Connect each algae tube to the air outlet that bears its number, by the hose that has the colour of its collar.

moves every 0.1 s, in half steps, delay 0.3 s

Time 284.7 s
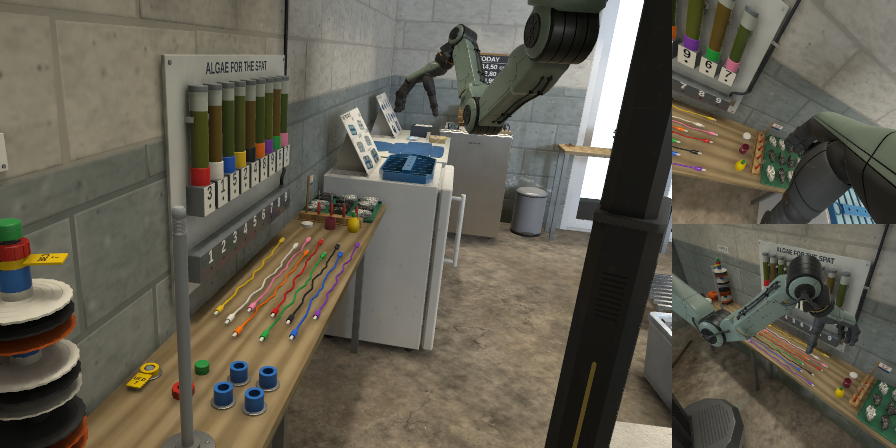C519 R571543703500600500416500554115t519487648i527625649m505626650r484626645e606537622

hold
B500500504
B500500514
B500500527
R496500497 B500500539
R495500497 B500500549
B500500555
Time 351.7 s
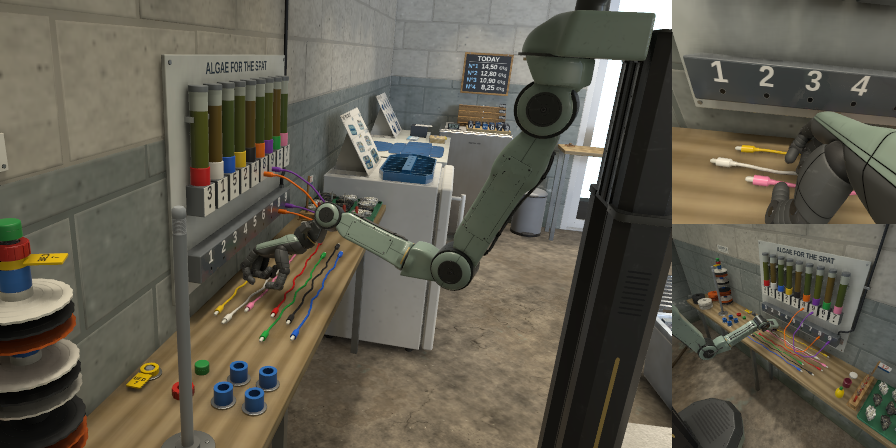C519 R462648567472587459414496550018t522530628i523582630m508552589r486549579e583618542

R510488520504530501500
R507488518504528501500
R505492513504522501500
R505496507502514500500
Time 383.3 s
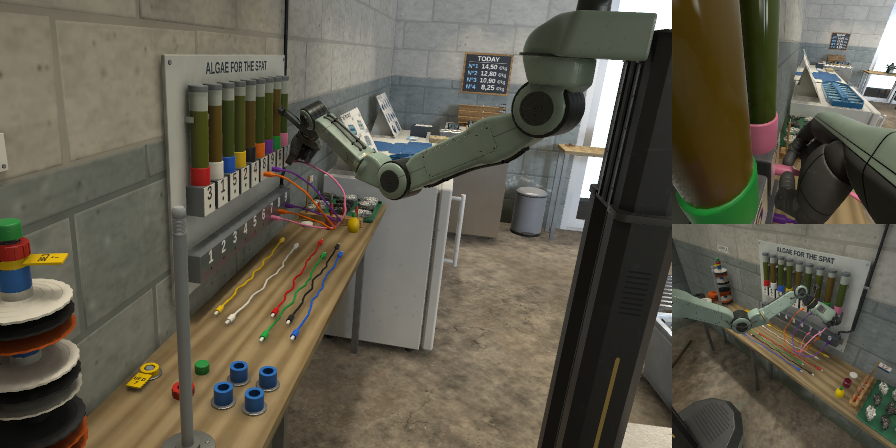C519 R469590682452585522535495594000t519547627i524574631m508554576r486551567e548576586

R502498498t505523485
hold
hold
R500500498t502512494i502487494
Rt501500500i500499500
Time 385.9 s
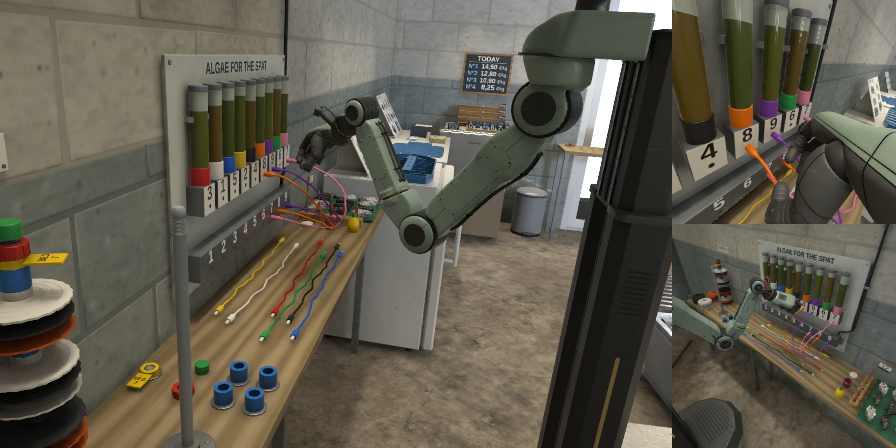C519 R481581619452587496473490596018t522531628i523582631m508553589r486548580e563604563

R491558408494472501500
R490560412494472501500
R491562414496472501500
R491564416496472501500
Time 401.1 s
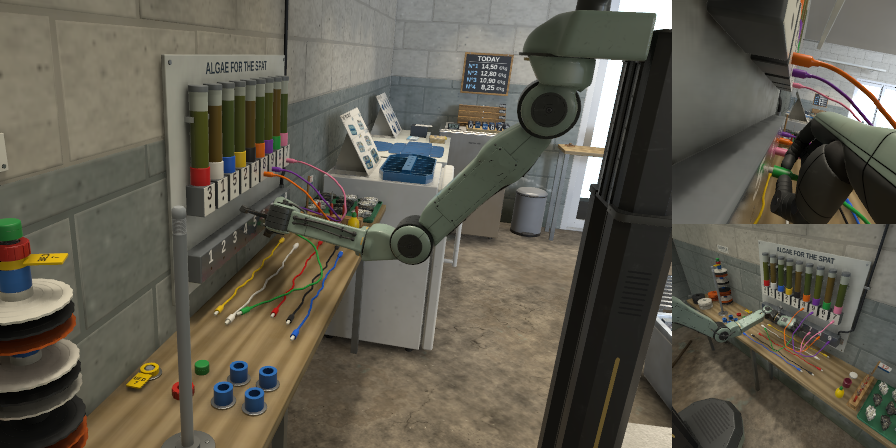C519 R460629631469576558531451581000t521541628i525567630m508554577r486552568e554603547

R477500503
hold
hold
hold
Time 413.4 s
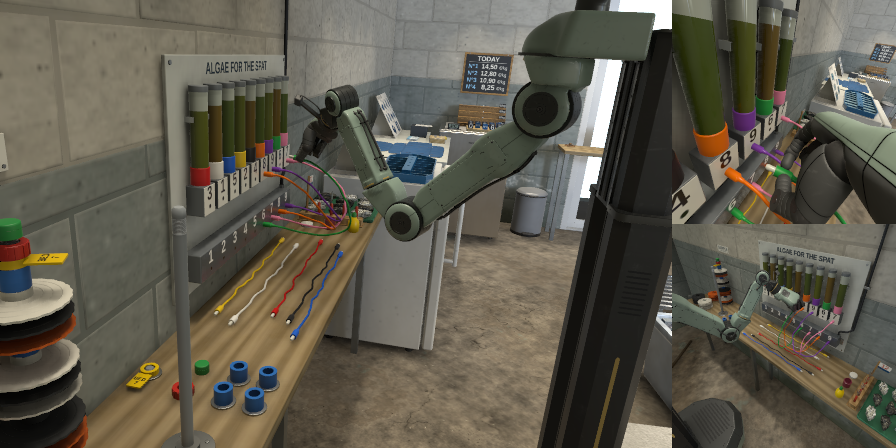C519 R480576632455589508508495600001t522541628i525569631m508554576r486551567e553595567

R490544578498516502500
R476540558500510502500
R466534536500506500500
R463526519
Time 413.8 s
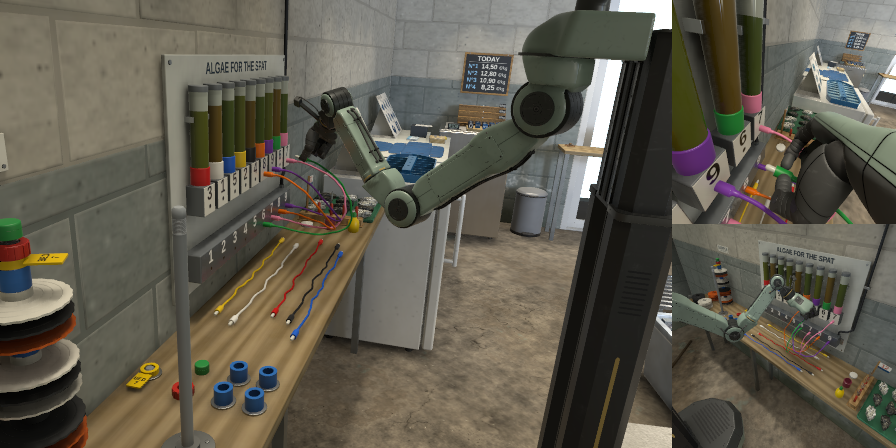C519 R482583654456589511524499597001t522542628i525569631m508554576r486551567e553590576

R470516508
R481510502
R492504500
hold
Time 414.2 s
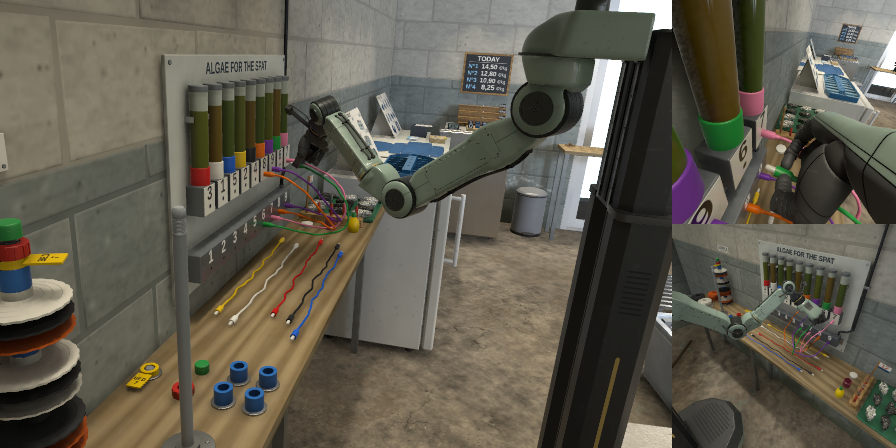C519 R475590664457589513529501596001t522542628i525569631m508554576r486551567e551585579

hold
hold
hold
hold
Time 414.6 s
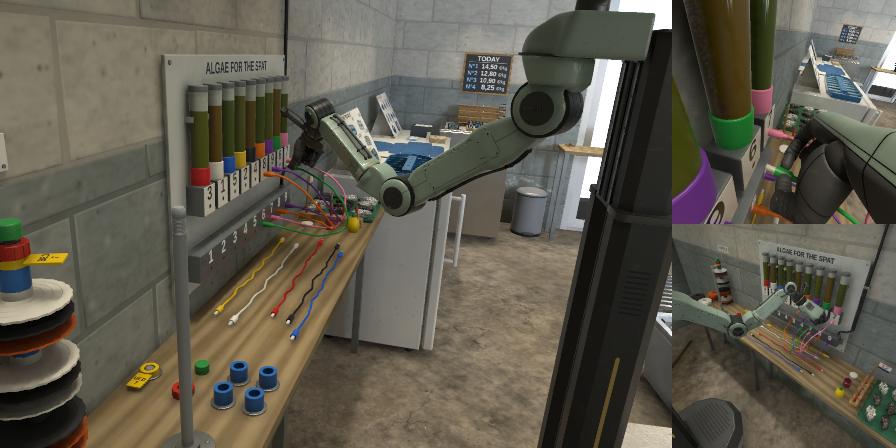C519 R473591664457589513529500596001t522542628i525569631m508554576r486551567e550585579

R500500500
R498500500
R492498500499500496500
R485498501498498491500
R479498504498498491500
R479498504499498494500
R481496504
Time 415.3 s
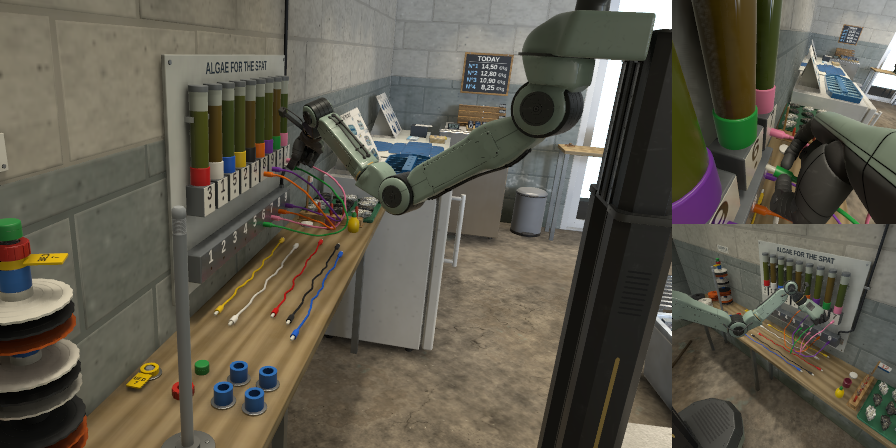C519 R472591664459590512529500596001t522542628i525569631m508554576r486551567e549584579

R485498503
R494498501500500500500
R496500499t503509496i501489494
hold
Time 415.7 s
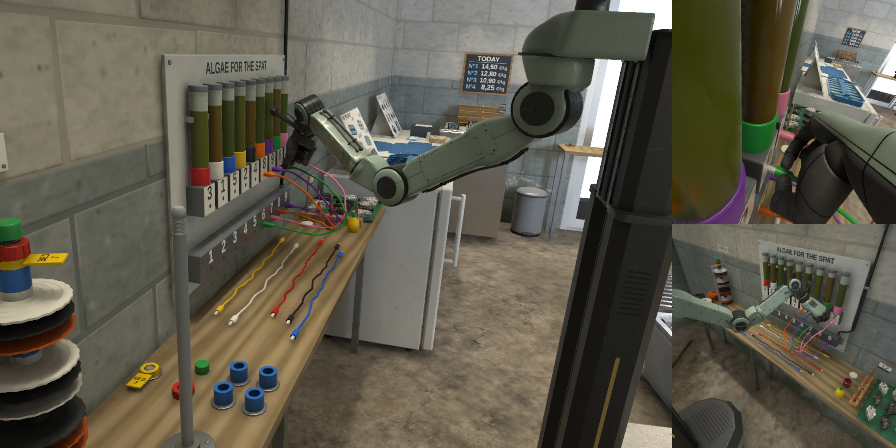C519 R468591665462592511528500596001t522542628i525569631m508554576r486551567e546578580

hold
hold
hold
hold
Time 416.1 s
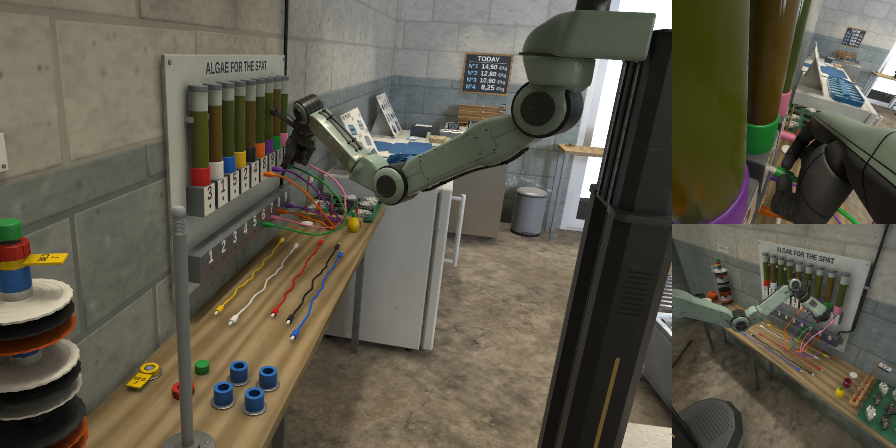C519 R468591665462592511528500596001t521541628i524569631m508554576r486551567e545578581

hold
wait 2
R494496501t503512494i502487492
R490494500t504520489i504480487m500500501r500500501
R485496501501504504500t505524486i505477484
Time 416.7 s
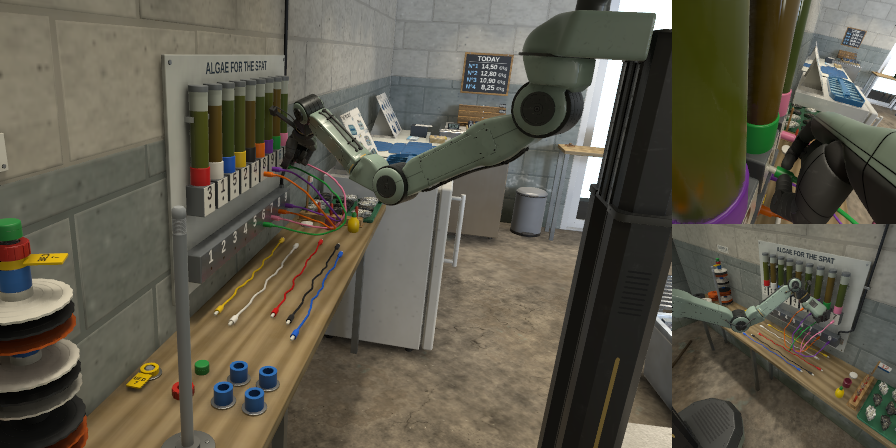C519 R468591665462592511528500596001t522541628i524569631m508554576r486551567e545578581

R485498501503506507500t505525486i506476483m500501500
R488498500503504507500m500500499r500500499
R489498502m500500499
hold
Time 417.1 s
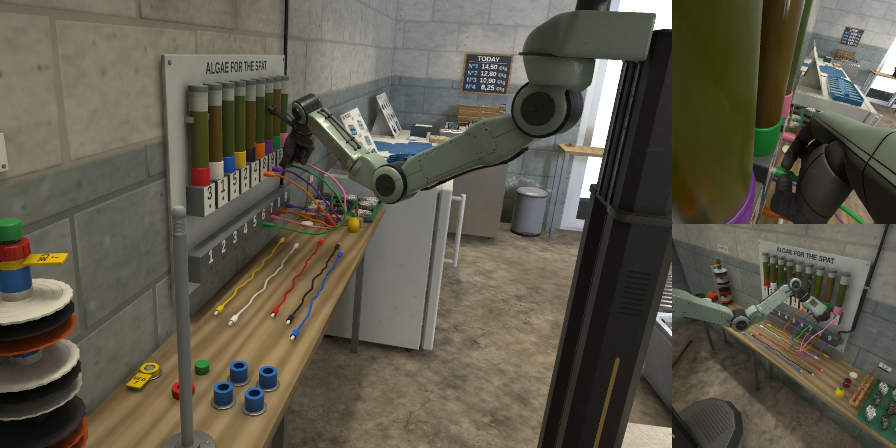C519 R466590665460591513530500595000t521542628i524569631m508554577r486551568e545577580

hold
Rt506524486i506476483
R494498501t503512494i503487493
R498500500500500500500t500499500i500499500
Ri500501500
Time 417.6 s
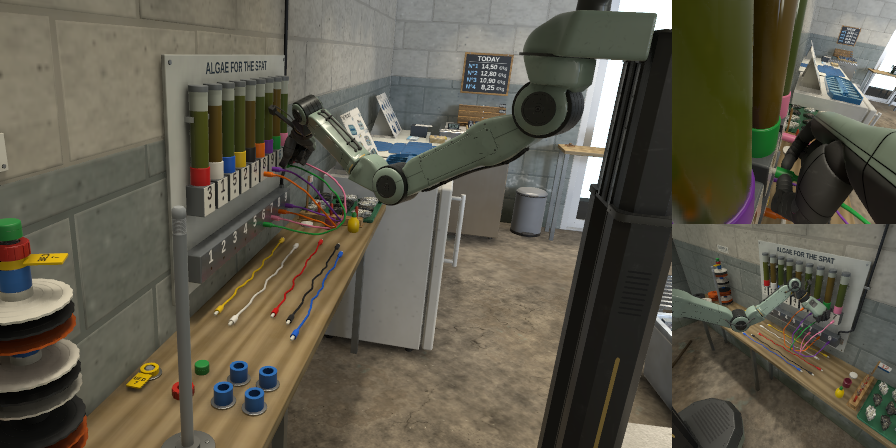C519 R466590665459590513531500595000t521542628i524569631m508554576r486551567e545578580

R502502498t500499500
R519508496497502493500t500499500i499501500
R534512495496504489500t500498500i499502500
R526508495t500497500i500503500
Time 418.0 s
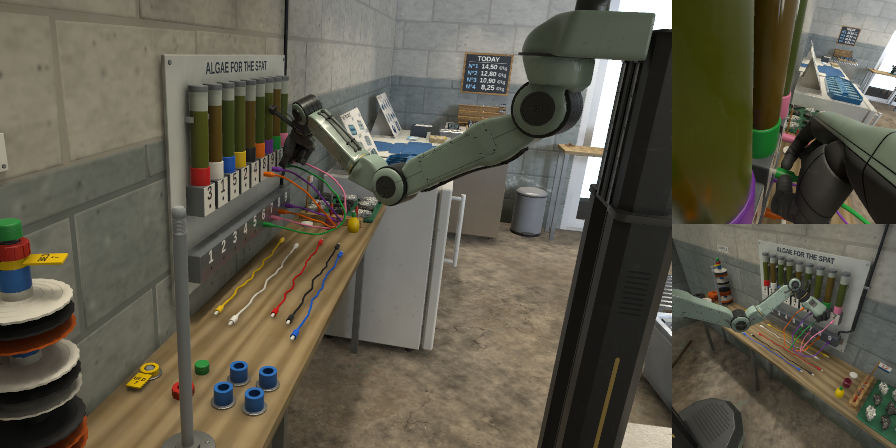C519 R466590665459590513531500595002t521541628i524570632m508554576r486551567e545578580

R509502498498500498500i500503499m500500501r500500501
R500498500t501500500m500499506r500498506
Rm500498509r500497508
Rt501502501i500497500m499499512r500498510
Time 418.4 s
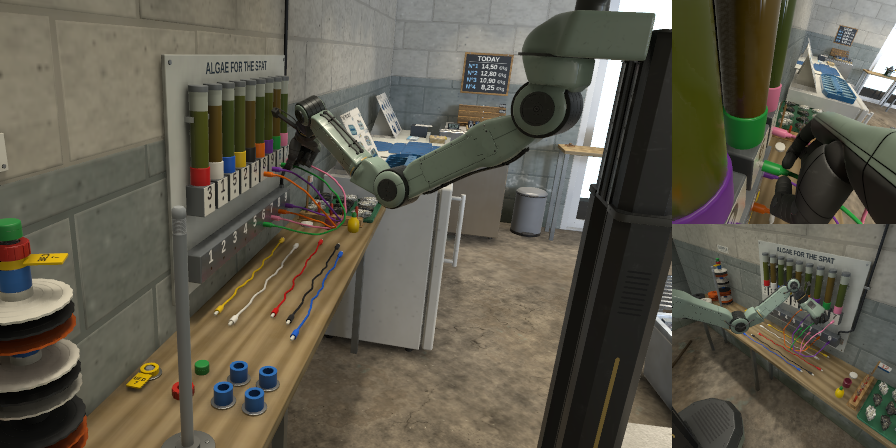C519 R471592664464592512532500595006t521539628i524573632m508554576r486551567e546580580

Rt500505501i500495500r500499507
Ri500495500
Rt500504500i501494500
Rt500498499i501494499
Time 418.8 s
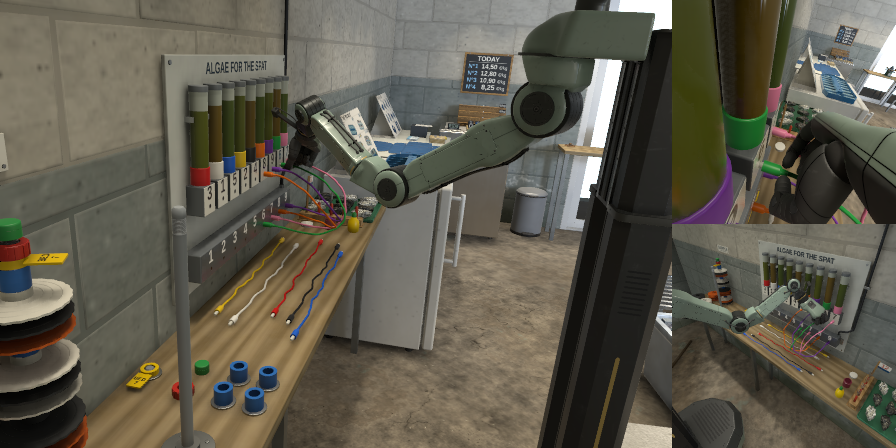C519 R471592664464593512532500595003t522540629i524572631m508552588r486548578e546579580

Ri501494499
Rt501509495i501491495m500500498r500500498
Rt503520490i504484489m501500496r500500496
Rt504527485i505479484
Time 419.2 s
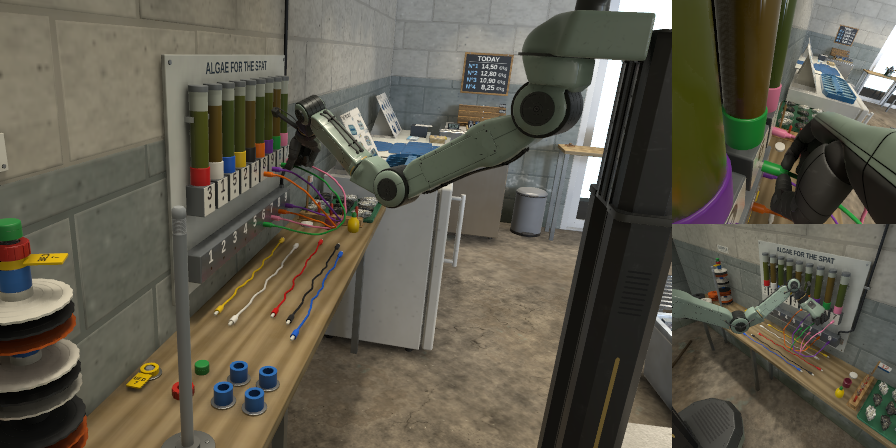C519 R471592664464593512532500595000t522541629i525566631m508552590r486548580e546579580

Rm500500496r500500496
Rt503521488i504482487m500500496r500500497
Rt502517491i503485491m500500496r500500497
Rt502513494i502488494m500500496r500501497
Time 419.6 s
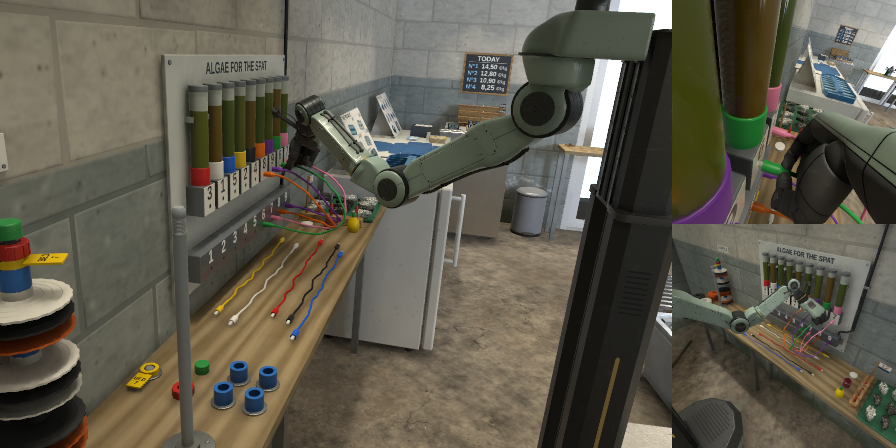C519 R471592664464593512532500595000t522544628i525564630m508552586r486548576e546580580

Rt502511495i502490495m500500496r500501497
Rt502513494i501488493m500500496r500501497
Rt502516492i500485490m500500497r500501497
R493498496t502519490i501483488m500501498
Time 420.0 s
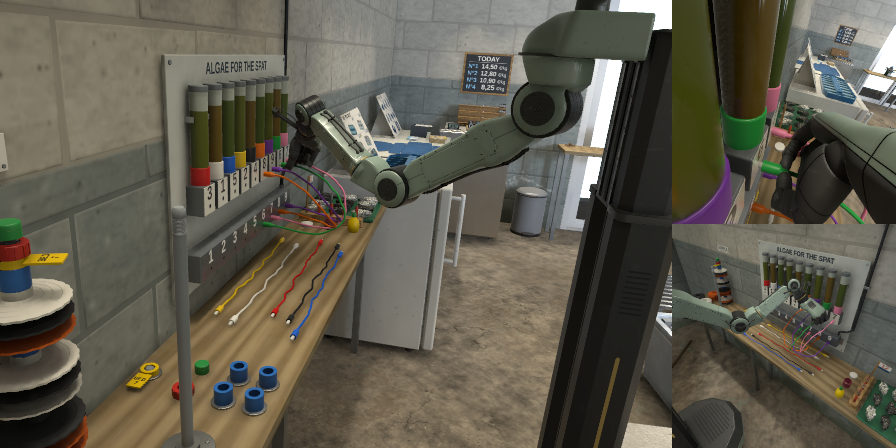C519 R472592665464593512532500595000t523544628i528565631m508552580r486549572e546579580

R486498497502502502500t503521488i503480486r500501498
R482498496t504518490i504483489m500502499r500502499
R478498497502502502500t505520489i505480487m500501499
R476500497501502504500t505523487i505478485
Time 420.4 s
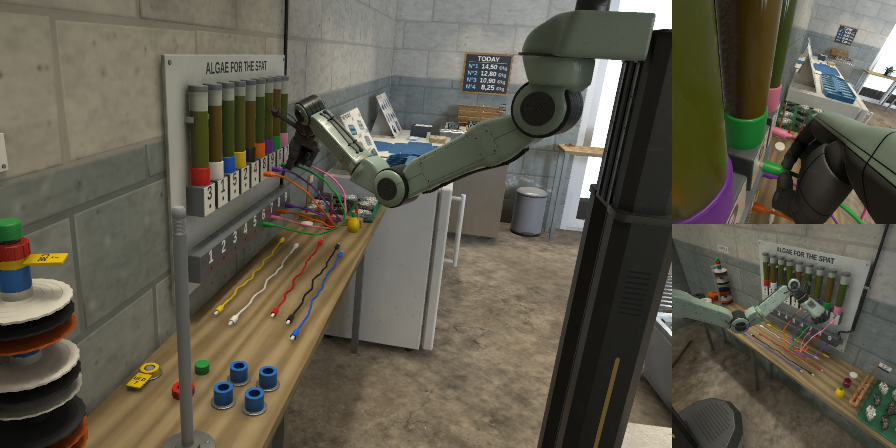C519 R471592664464592512533500595000t521545628i525565631m508553577r486550568e546579580

R470500496501502504500t506525485i505476483
R471500494
hold
hold
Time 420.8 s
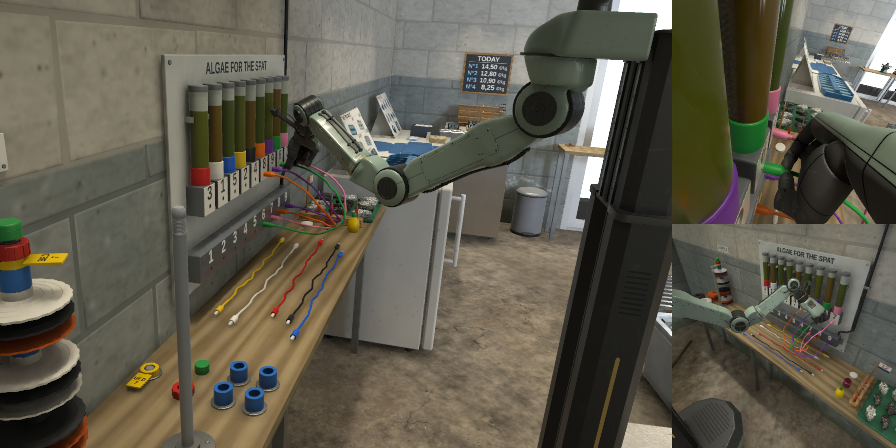C519 R469591665462591514536500593000t519546628i525566631m508554576r486552567e545578579

R475498495
R471498494
hold
R473498494
R485500495
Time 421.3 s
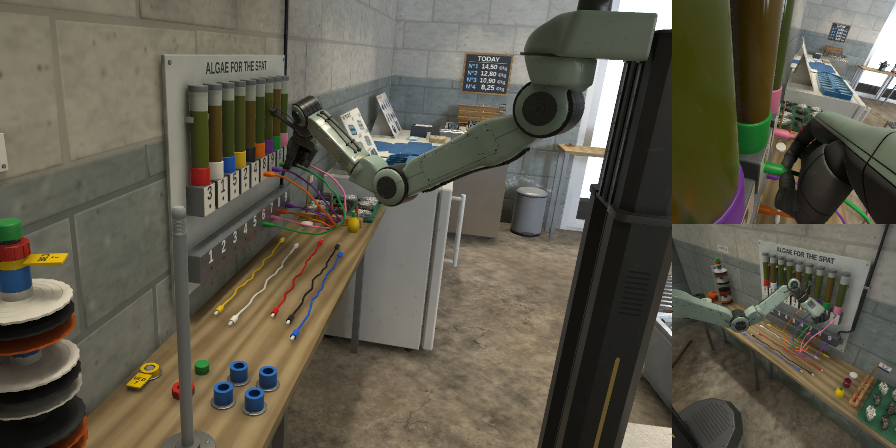C519 R469591665462591515537501593000t519547628i525566631m508554576r486552567e545578579

R495500497
R498500498
R502500498
hold
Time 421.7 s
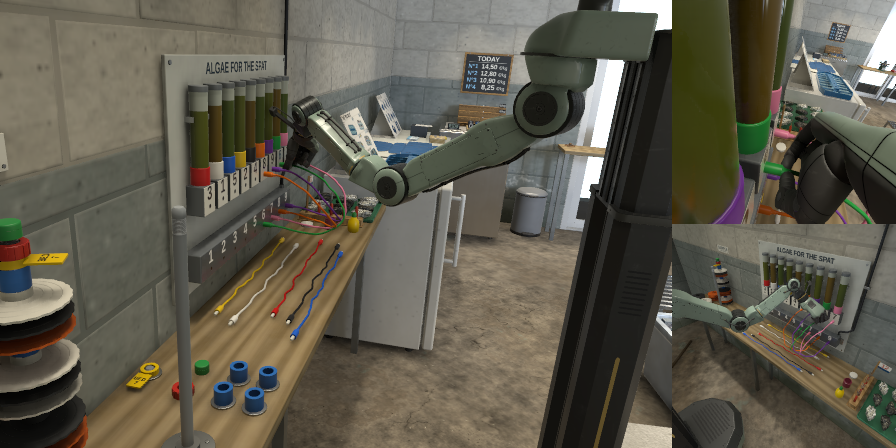C519 R469591665461591515537501593000t519547628i525566631m508554576r486552567e545579579

hold
R498500498500500500500i505476483
R498502500t505515491i503484489m500499503r500499503
Rt503498498i500502497m500498509r500497507
R502498498t502486502i498515499m500499508r500499508
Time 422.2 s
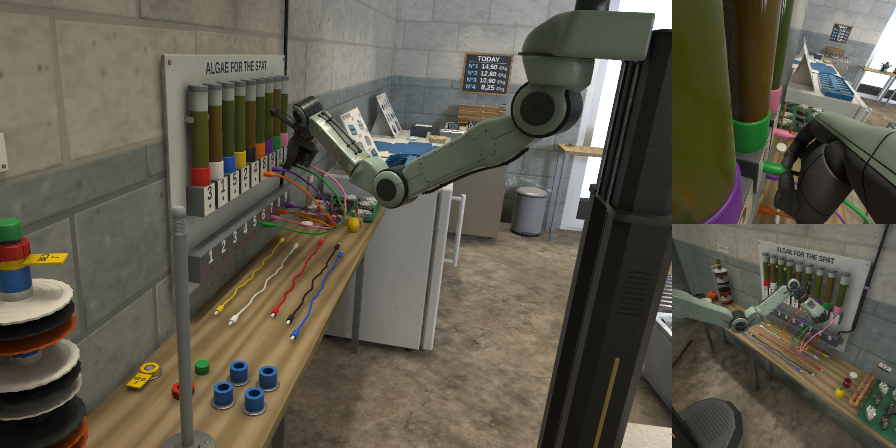C519 R470591665461591514535500593000t520547628i525566631m508554576r486552567e545579579

R515484495500492500500t502484501i498517500m500499509r500499507
R532468492500484500500t501487502i498514501m500500506r500499506
R539458492500480500500t500495500i499504500
R537454489500476500500
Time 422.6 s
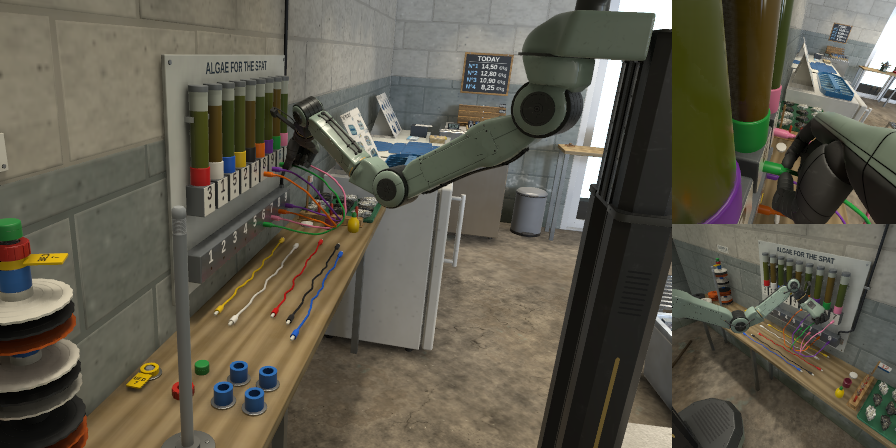C519 R470591664461591514535500594006t522538628i524575630m508552584r486550575e546580579

R530454474502472502500t500501500
R527458448502470502500i500499500
R526476424504472503500
R524492407504474503500
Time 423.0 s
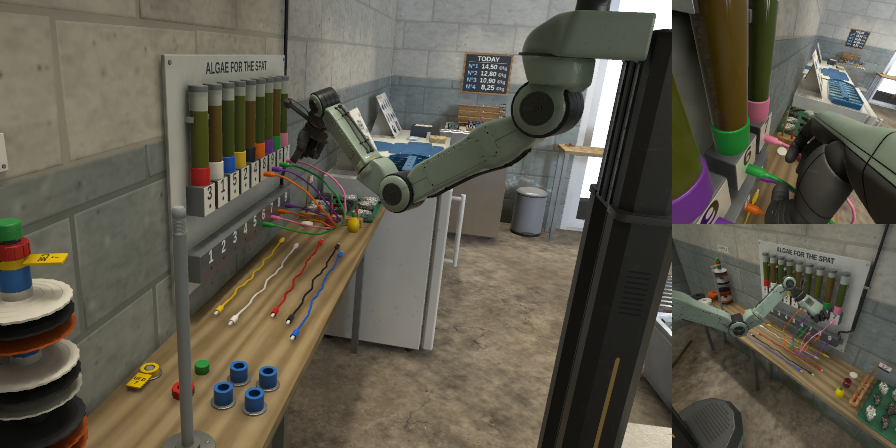C519 R477583662459591509522500598019t522530629i523583630m508552589r487549580e550583581

R521504398504476503500
R519508398503478505500
R519518400503476505500
R517524401502476502500
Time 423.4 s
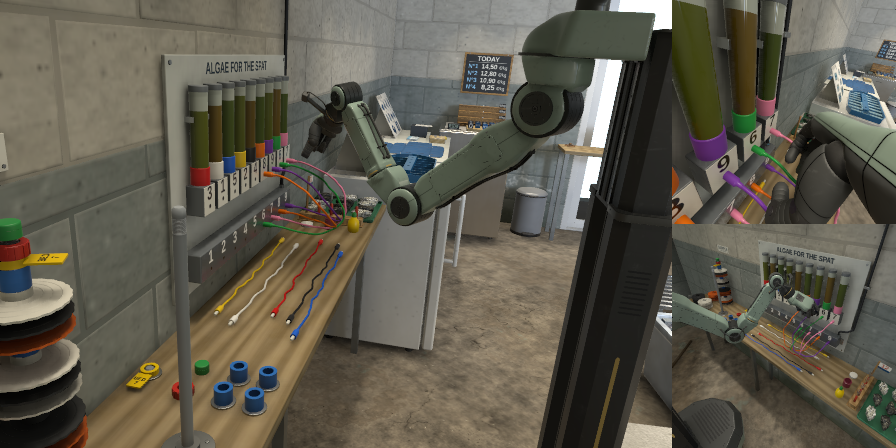C519 R483577647456590503501497600017t522531629i523582630m508552589r486549580e556591576

R515532401500476502500
R510538402500474502500
R507544406500474500500
R507548409498476500500
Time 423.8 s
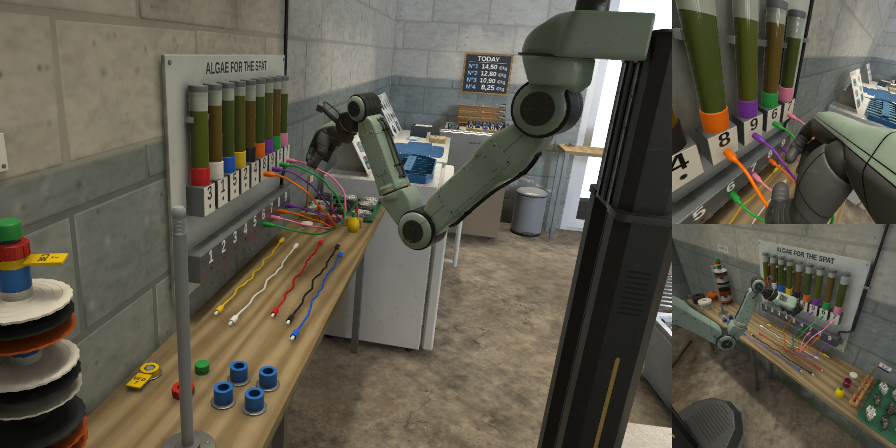C519 R487580625453588499484493598017t522531629i523582630m508552589r486549580e563603565

R506554411496476499500
R504556413498474500500
R503558415498474500500
R503558415498476500500
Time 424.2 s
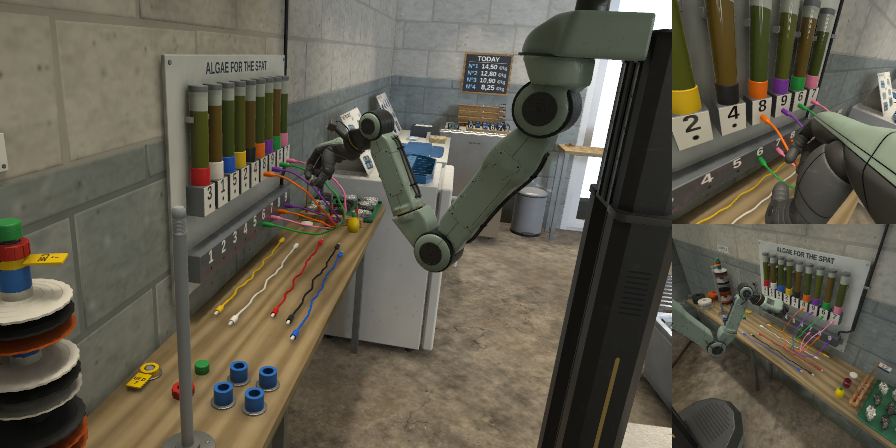C519 R489589603453588490466492594017t522531629i523582630m508552589r486549580e573612554

R503560417498478502500
R501560418498476502500
R501562418498476502500
R501564418498478502500
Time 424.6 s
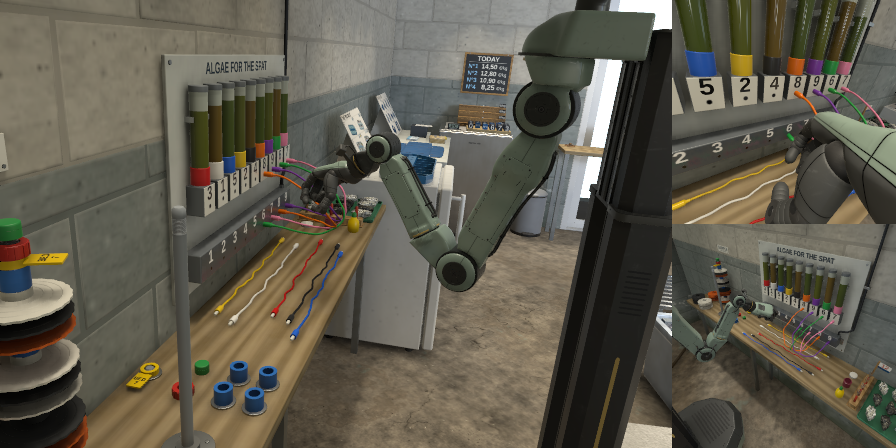C519 R490601584456588481449493586017t522531629i523582630m508552589r486549580e585619543

R502564421498478502500
R500564420498478502500
R500566422498478502500
R500566422498478502500
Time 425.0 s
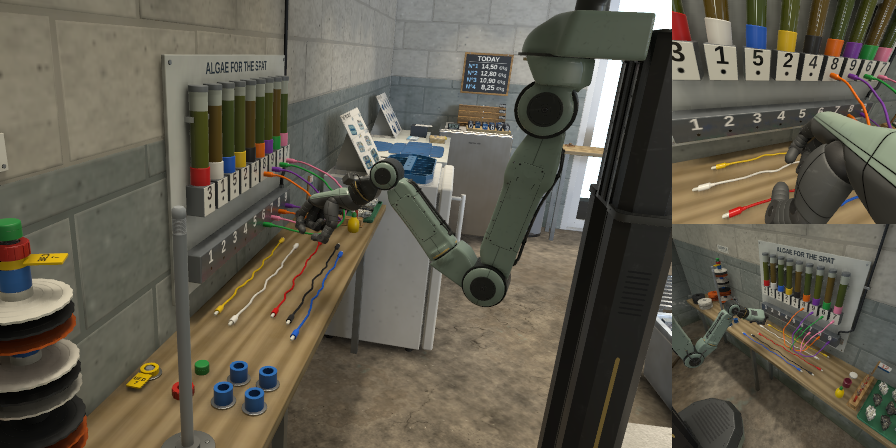C519 R490615565459587473435493576017t522531629i523582630m508552589r486549580e599622534

R499566424497478504500
R497568424497478504500
R494570429498480502500
R488570438498482502500
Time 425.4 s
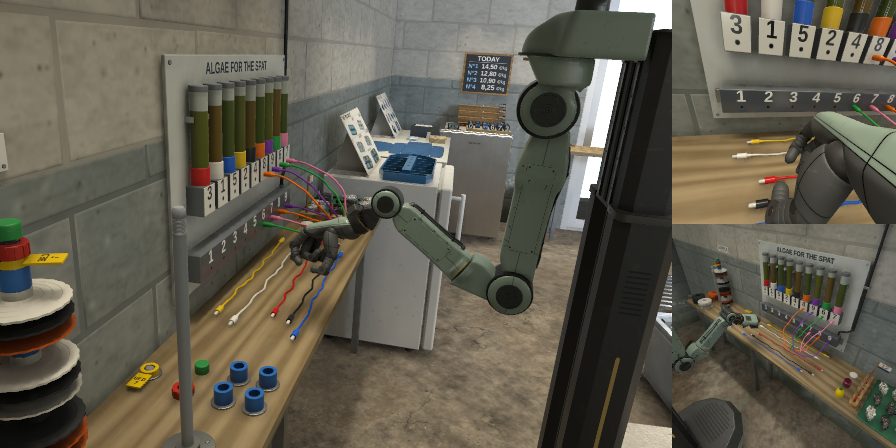C519 R491632545465587465422493562017t522531629i523582630m508552589r486549580e613623528

R483562462498488502500
R481548486
R486526499
R494508501
